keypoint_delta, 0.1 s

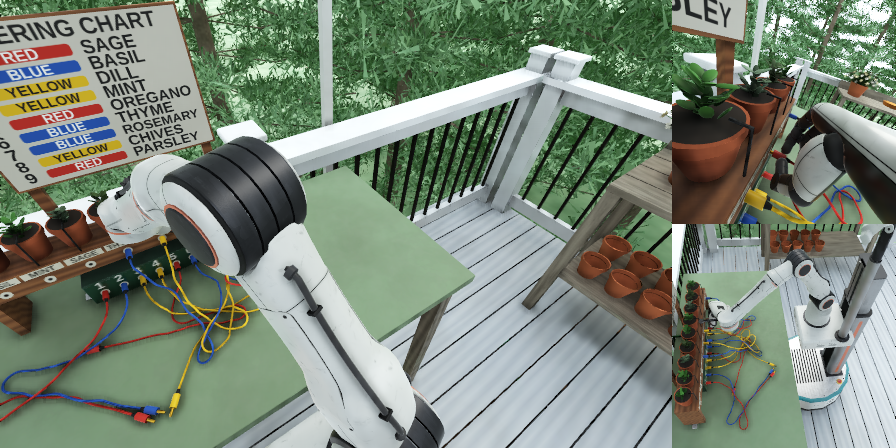R -294 593 620, -5 91 40, 80 -21 56, 3, tips 26 49 155, 26 82 157, 9 64 88, -14 62 78, -32 60 71. Base. Head -33 44. Camera 721, 0 69 72, 100 0 0

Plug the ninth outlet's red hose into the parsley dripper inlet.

R511504485488495511496493515t499499500i499504500m500499508r500497506l501498506 B500500500
